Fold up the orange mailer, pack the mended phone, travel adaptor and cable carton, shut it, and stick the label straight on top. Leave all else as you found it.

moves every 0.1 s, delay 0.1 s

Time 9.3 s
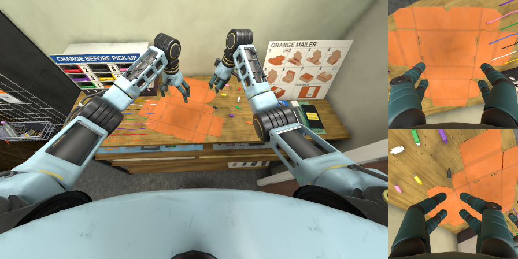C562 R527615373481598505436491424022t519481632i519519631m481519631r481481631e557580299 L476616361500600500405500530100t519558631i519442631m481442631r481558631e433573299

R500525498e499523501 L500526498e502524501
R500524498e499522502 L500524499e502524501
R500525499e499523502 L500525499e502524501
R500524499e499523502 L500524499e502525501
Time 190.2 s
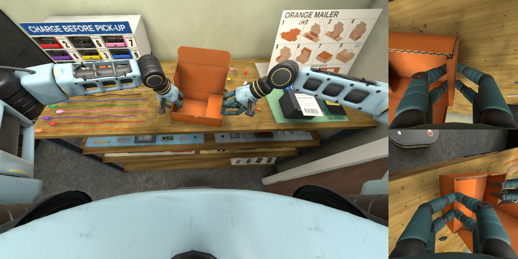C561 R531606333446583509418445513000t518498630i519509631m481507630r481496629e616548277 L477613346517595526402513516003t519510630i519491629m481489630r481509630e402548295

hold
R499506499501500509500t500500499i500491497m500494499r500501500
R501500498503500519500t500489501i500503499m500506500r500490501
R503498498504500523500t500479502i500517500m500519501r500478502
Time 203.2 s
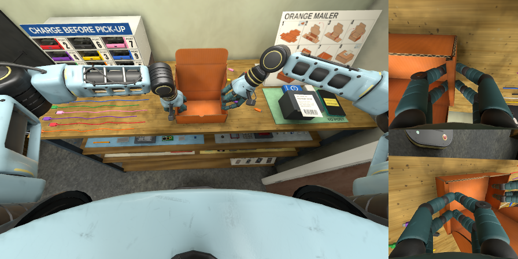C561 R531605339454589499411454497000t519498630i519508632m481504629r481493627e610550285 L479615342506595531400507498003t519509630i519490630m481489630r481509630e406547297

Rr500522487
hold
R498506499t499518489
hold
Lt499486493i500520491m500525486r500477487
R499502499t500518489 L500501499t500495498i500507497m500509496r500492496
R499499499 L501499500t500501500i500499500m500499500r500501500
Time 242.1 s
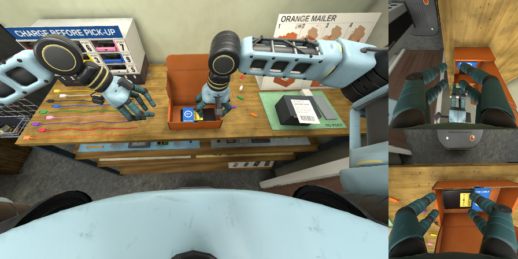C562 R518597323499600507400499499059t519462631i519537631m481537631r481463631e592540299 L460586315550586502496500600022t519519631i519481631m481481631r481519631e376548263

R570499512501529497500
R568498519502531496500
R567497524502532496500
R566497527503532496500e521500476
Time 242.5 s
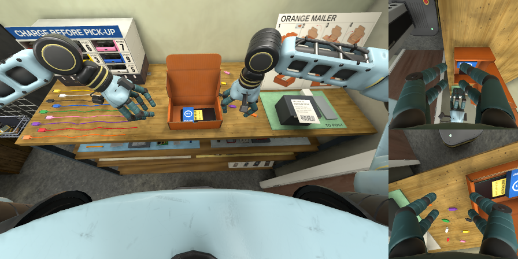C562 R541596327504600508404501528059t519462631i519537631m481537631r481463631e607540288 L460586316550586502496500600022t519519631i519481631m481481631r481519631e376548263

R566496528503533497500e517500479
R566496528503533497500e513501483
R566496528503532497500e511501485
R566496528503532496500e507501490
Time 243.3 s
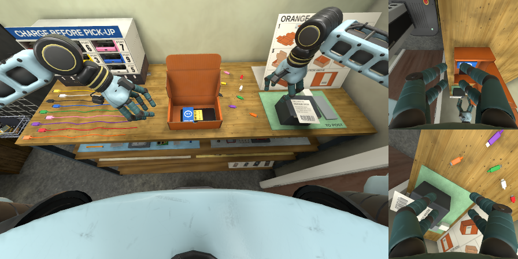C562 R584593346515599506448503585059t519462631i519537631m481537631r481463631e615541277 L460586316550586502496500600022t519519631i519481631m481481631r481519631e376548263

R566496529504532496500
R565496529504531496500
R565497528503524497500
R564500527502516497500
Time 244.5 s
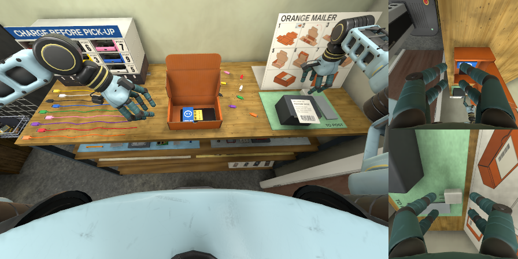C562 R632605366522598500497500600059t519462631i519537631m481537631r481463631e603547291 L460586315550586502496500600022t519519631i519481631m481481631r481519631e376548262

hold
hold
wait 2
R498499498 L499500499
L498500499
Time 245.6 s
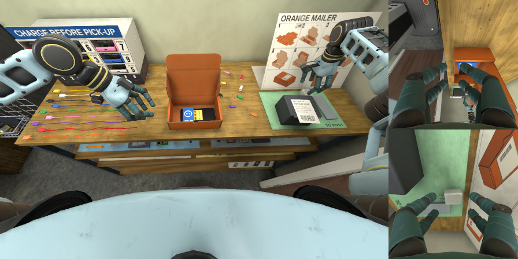C562 R632605366523597501497500600059t519462631i519537631m481537631r481463631e604547290 L460586315550586502496500600022t519519631i519481631m481481631r481519631e376548262

R513527500
R510528500
R506522499
R503516498
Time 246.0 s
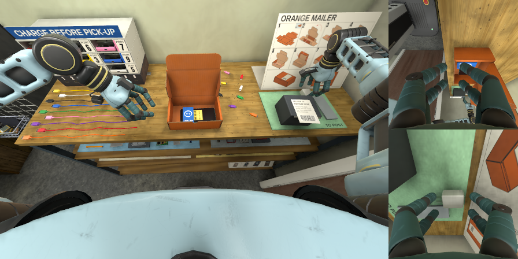C562 R635613367522598501495500600059t519462631i519537631m481537631r481463631e601551293 L460586315550586502496500600022t519519631i519481631m481481631r481519631e376548262

R501508498
hold
hold
Rt500506500i500494500m500494500r500506500
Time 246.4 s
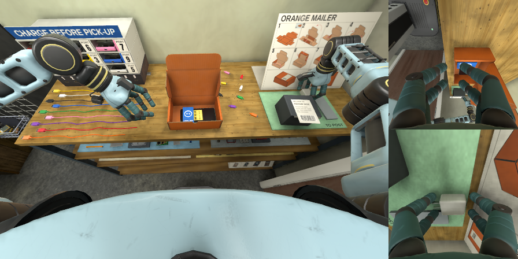C562 R637617367522597501494500600059t519462631i519537631m481537631r481463631e599553294 L460586315550586502496500600022t519519631i519481631m481481631r481519631e376548262

Rt500512500i500488500m500488500r500512500
Rt500512500i500488500m500488500r500512500
Rt500502500i500496500m500496500r500504500
Rt500505499i500492498m500492498r500508498
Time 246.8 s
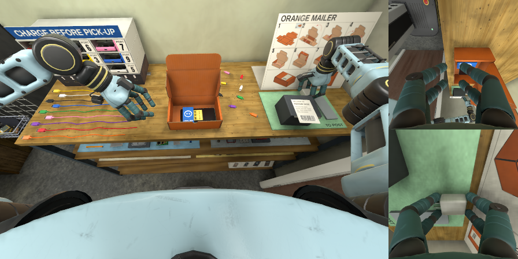C562 R637617367522597501494500600043t519471631i519530631m481530631r481470631e599553294 L460586315550586502496500600022t519519631i519481631m481481631r481519631e376548262

Rt500509498i500485496m500485496r500515496
Rt500511497i500483495m500483495r500517495
Ri500484496m500484496r500516496
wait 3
R499496498
R499490499
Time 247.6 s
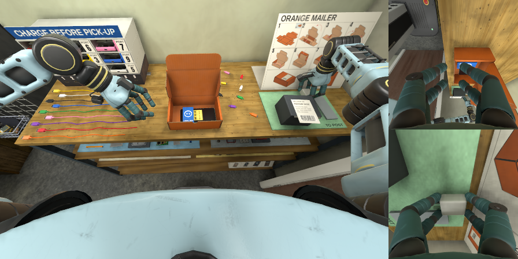C562 R637617367522597501494500600040t519472630i519528631m481528631r481471631e599553294 L460586315550586502496500600022t519519631i519481631m481481631r481519631e376548262

R496477498
R492464498e509481495
R487450497e511474492
R482442495
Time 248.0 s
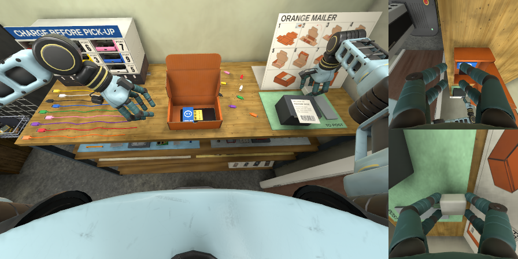C562 R636611367523597501494500600040t519472630i519528631m481528631r481471631e601550292 L460586315550586502496500600022t519519631i519481631m481481631r481519631e376548262

R472444489
R461453483
R450470476
R443486471
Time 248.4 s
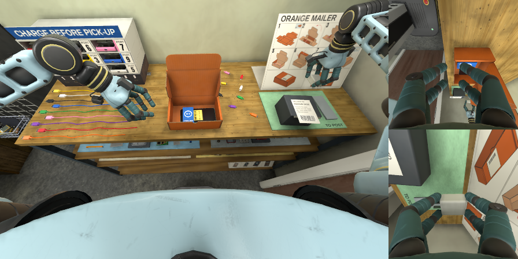C562 R628594364523597502494499600040t519472630i519528631m481528631r481471631e607541287 L460586315550586502496500600022t519519631i519481631m481481631r481519631e376548262

R439497468e516499479
R438502467e511500486
R438504467e507499490
R438505467e504500494
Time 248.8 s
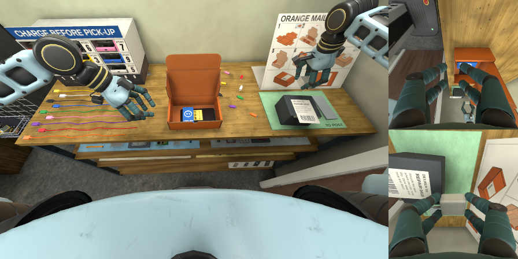C562 R608590355523597502494499600040t519472630i519528631m481528631r481472631e614540279 L460586316550586502496500600022t519519631i519481631m481481631r481519631e376548262

R438505467e500500500
R437505467e498500503
R437505467e496499506
R438505467
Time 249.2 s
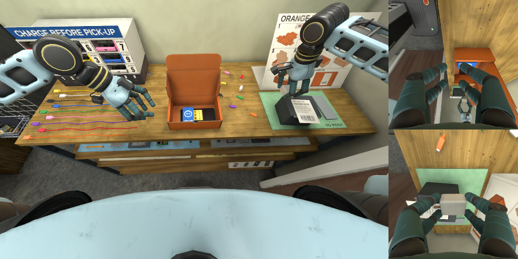C562 R588592344523597502494499600040t519472630i519528631m481528631r481472631e615540277 L460586316550586502496500600022t519519631i519481631m481481631r481519631e376548263

R438505467
R438505467
R437506467
R437506467e478498525
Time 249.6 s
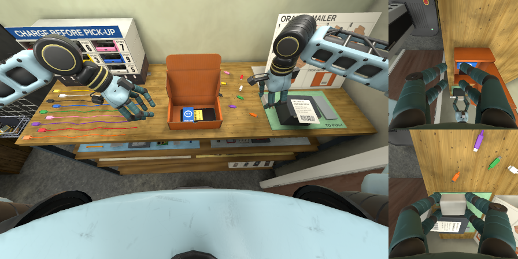C562 R567594334523597502494499600040t519472630i519528631m481528631r481472631e612540282 L460586316550586502496500600022t519519631i519481631m481481631r481519631e376548263

R438505468e474497527
R437505469e469495529
R436504472
R434503476
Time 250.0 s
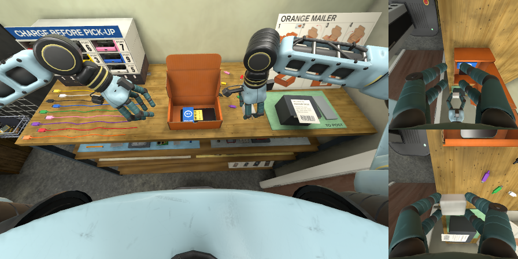C562 R547596323523597502494499600040t519472630i519528631m481528631r481472631e603539290 L460586316550586502496500600022t519519631i519481631m481481631r481519631e376548263

R433502485
R433502495
R439503514
R448503530
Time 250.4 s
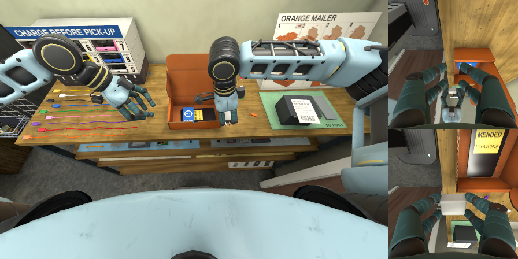C562 R525596318524597502494500600040t519472630i519528631m481528631r481472631e587538301 L460586316550586502496500600022t519519631i519481631m481481631r481519631e377548263

R462503538e458500512
R475503536e467502508
R487502525e481501504
hold
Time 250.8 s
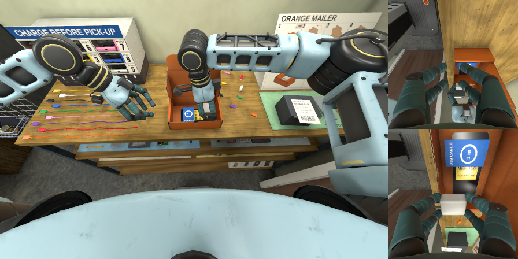C562 R511598328524597501495501600040t519472630i519528631m481528631r481472631e571539306 L460586315550586502496500600022t519519631i519481631m481481631r481519631e377548262

hold
hold
hold
hold
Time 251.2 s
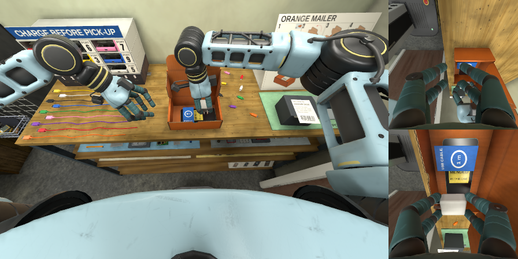C562 R509598332523597501495500600040t519472630i519528631m481528631r481472631e569539307 L460586315550586502496500600022t519519631i519481631m481481631r481519631e377548262

hold
L502499499
R502500500
hold
L502499499
hold
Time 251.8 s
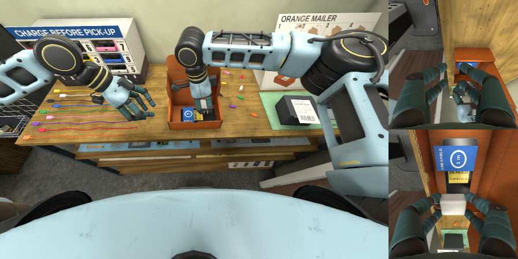C562 R509598332523597501494500600040t519472630i519528631m481528631r481472631e569539307 L460586315550586502496500600022t519519631i519481631m481481631r481519631e377548263

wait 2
R501508506
R500517512
R500529512
R500536507
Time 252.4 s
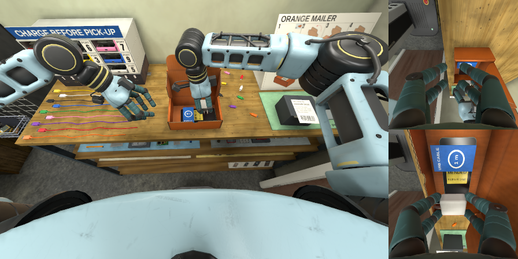C562 R509601334523597501495500600040t519472630i519528631m481528631r481472631e569541307 L460586316550586502496500600022t519519631i519481631m481481631r481519631e377548263

R501536501
R501531499
R501521498
R501514499t500507499i500488497m500488497r500512497
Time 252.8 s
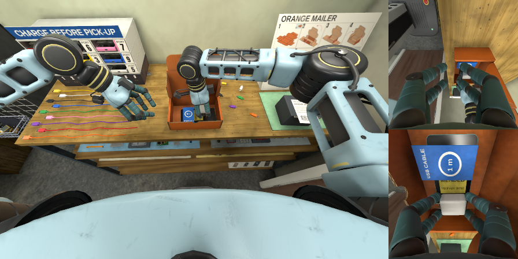C562 R509612336523597501495500600040t519472630i519528631m481528631r481472631e567546307 L460586315550586502496500600022t519519631i519481631m481481631r481519631e377548263

R501507499t500502499i500496499m500496499r500504499
Rt500499500i500501500m500501500r500499500
Rt500497500i500503500m500503500r500497500
Rt500495500i500505500m500505500r500495500
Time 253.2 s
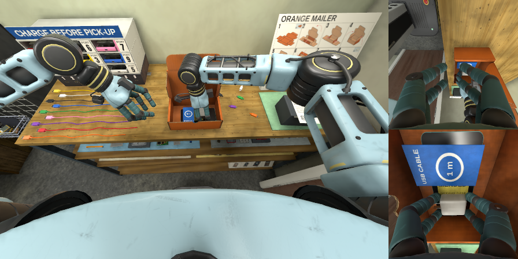C562 R509616336523597501494500600043t519470630i519530631m481530631r481470631e567548307 L460586315550586502496500600022t519519631i519481631m481481631r481519631e377548263

Rt500491500i500510500m500510500r500491500
Rt500493500i500508500m500507500
Ri500505500r500495500
Ri500501500
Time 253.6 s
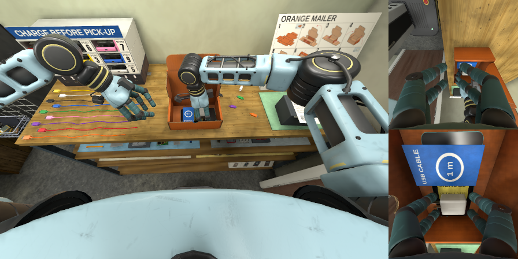C562 R509616336523597501494500600058t519462631i519537631m481537631r481463631e567548308 L460586315550586502496500600022t519519631i519481631m481481631r481519631e377548263

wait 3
R501492499
R501484499e501490500 Le500500501
R501470499e503483499
R501460498t500506500i500495500m500495500r500505500
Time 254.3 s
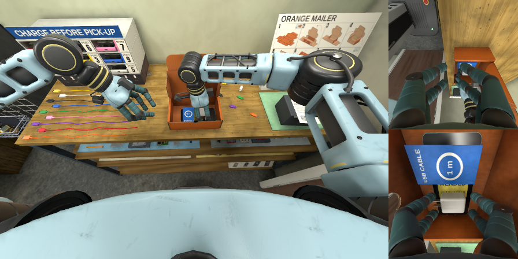C562 R509614336523597501494500600061t519461631i519539631m481538631r481461631e567547307 L460586315550586502496500600022t519519631i519481631m481481631r481519631e377548263

R501456494
R502460489i500495500m500495500r500505500 L501498500
R502473483t500505500i500495500m500495500r500505500 L502492504
R503485479500499500500i500495500m500495500r500505500 L503484508
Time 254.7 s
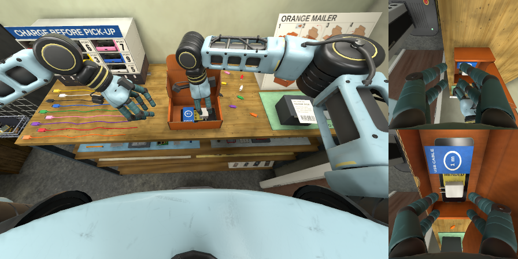C562 R509600334522597502494500600051t519467631i519534631m481534631r481465631e569540307 L460586316550586502496500600022t519519631i519481631m481481631r481519631e377548263

R503494475501495503500t500505500i500495500m500495500r500505500 L504476514
R505497471503489507500t500504500i500495500m500495500r500505500 L505470518500500499500
R507498468506481511500t500504500i500495500m500495500r500505500 L506467519e511490520
R510499467507475514500t500504500i500495500m500495500r500505500 L506466519
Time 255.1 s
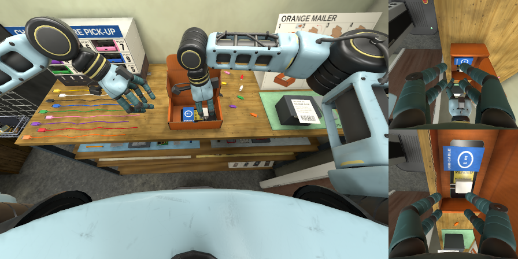C562 R510597327519598504489498599041t519472631i519529631m481529631r481471631e574539306 L461579320551586502496500600022t519519631i519481631m481481631r481519631e379547267

R515499469508472516500t500504500i500495500m500495500r500505500e551503480 L506466519501499499500
R520499472508471516500t500504500i500495500m500495500r500505500e557505473 L506467519
R527499478508471517500t500504500i500495500m500495500r500505500 L507467520
R531500484508470517500t500504500i500495500m500495500r500505500 L509468520500500499500
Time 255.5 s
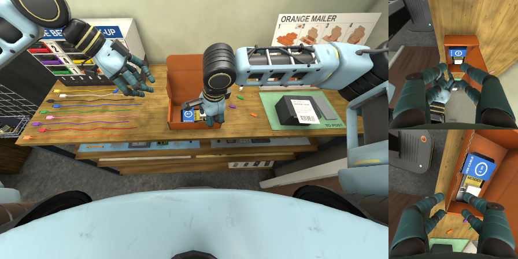C562 R513597317499599517462484591030t519477631i519523631m481523631r481476631e590540300 L462568327551586502496500600022t519519631i519481631m481481631r481519631e382544274

R534501491508470517500t500504500i500495500m500495500r500505500 L512469521500500499500
R536502496509470516500t500504500i500495500m500495500r500505500 L516472520
R536502500509471516500t500504500i500495500m500495500r500505500 L521475520
R536502503509471516500t500504500i500495500m500495500r500505500 L525479519501499499500
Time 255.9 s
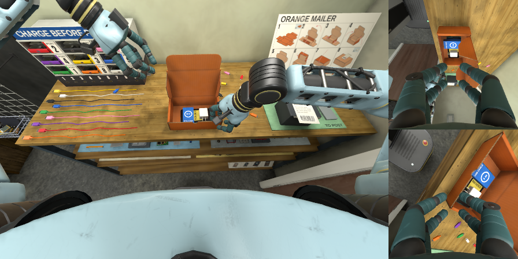C562 R523597313473594521438466571019t519482631i519518631m481517631r481482631e612545282 L466558334552585502496500600022t519519631i519481631m481481631r481519631e388540281

R534503508509471517500t500504500i500495500m500495500r500505500 L529485518
R532504513509471517500t500504500i500495500m500495500r500505500 L532490517
R524506520510471517500t500504500i500495500m500495500r500505500 L535495515500499499500e527492519
R515507526510470516500t500504500i500495500m500495500r500505500 L536499513e526494517
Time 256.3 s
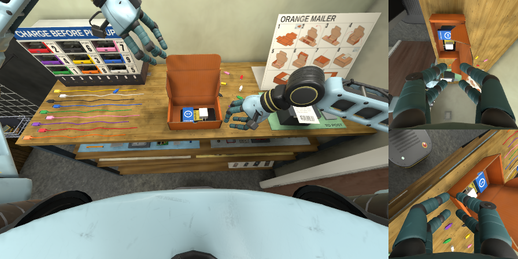C562 R534598316449584516427447543009t519487631i519512631m481512631r481488631e623548261 L475552341553585502495500600022t519519631i519481631m481481631r481519631e397537290

R504508531511470516500t500504500i500495500m500495500r500505500 L536501511e527493516
R495508532510471516500t500504500i500495500m500495500r500505500 L536502511501500498500
R488508531509476514500t500504500 L536502511
R486507528507482511500t500504501 L537502510
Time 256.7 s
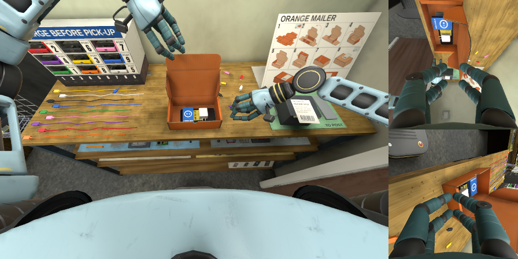C562 R537600325430571504429430512000t519492631i519507631m481507631r481493631e622551263 L487552345553585502495501600022t519519631i519481631m481481631r481519631e406534295

R487505523t500502499i500495498m500495498r500505498e485507529 L536502510
R489505517t500503498i500492497m500492497r500508497e488502522 L536502509
R489507510t500504498e491502515 L531501508
R488512504501500500500t500504499 L525501506
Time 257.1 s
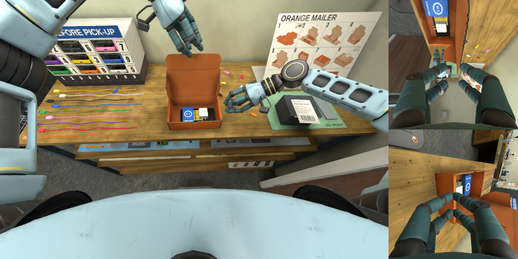C562 R532602333423564496436423497000t519493631i519506632m481506632r481494632e617554273 L500553349554584502495500600022t519519631i519481631m481481631r481519631e416533299

R489513500 L515500504
R493512499 L506500501
hold
R498504498t500503498r500507497
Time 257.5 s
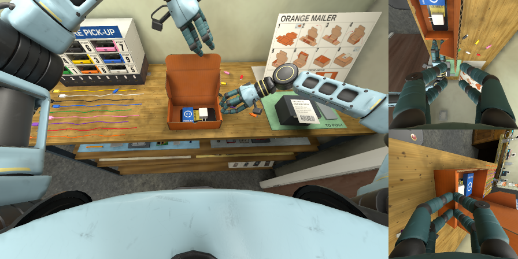C562 R529606335423564496436423496000t519493631i519506632m481506632r481494632e615555276 L506553351554584503495500600022t519519631i519481631m481481631r481519631e423533301

hold
Ri500493497r500506497
Rm500493497
hold
Rt500502499
hold
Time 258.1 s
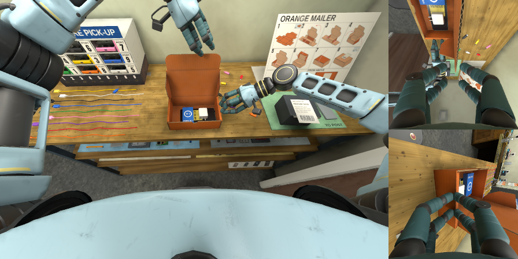C562 R529606335423563496437423496000t519493631i519506632m481507632r481494631e615556276 L506553352554584503495500600022t519519631i519481631m481481631r481519631e422533302

Rr500505497 L497500500
Rm500493497
hold
Rm500494497 L498499499
Rr500505498 L498499499
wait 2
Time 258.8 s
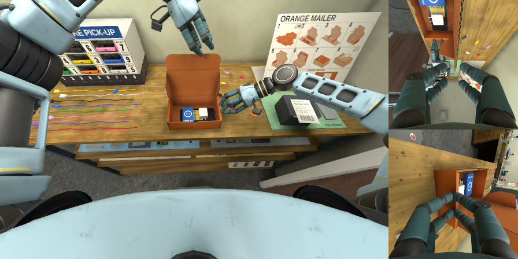C562 R529606335423563496437423496000t519493630i519506631m481507632r481494631e615556276 L506553352554584503495500600022t519519631i519481631m481481631r481519631e422533302

L499509499
L499517498t500495500i500504500m500506500r500495500
L499520498
L499517499t500495500i500504500m500506500r500495500
L499510499t500495500i500504500m500506500r500495500
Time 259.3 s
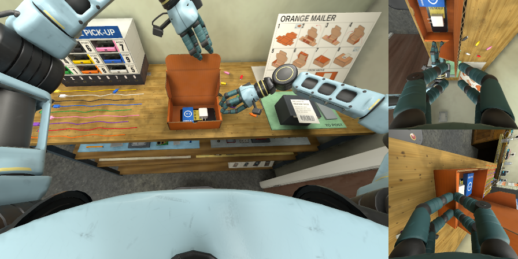C562 R529606335423563496437423496000t519493630i519506631m481507632r481494631e615556276 L506557351554584503495500600016t519516631i519484631m481484631r481516631e421535302

Rr500504498 Lt500495500i500504500m500506500r500495500
Lt500495500i500504500m500506500r500495500
Lt500494500i500504500m500506500r500495500
Lt500494500i500504500m500505500r500495500
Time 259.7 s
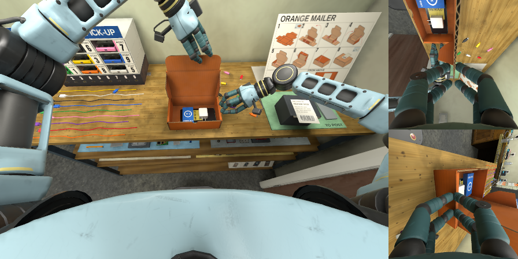C562 R529606335423563496437423496000t519493630i519506631m481507632r481494631e615556276 L506560351554584503495500600006t519510631i519488631m481491631r481510631e420537302

Rm500495497 L499500498502500500500i500504500r500495500
L499500493511501500500t499497499i500503499m500504498r500496499e486496495
L499501487523502501500t499492496i500512495m500513494r500488494
L499504480531502501500t500487493i500519490m500520488r500481489
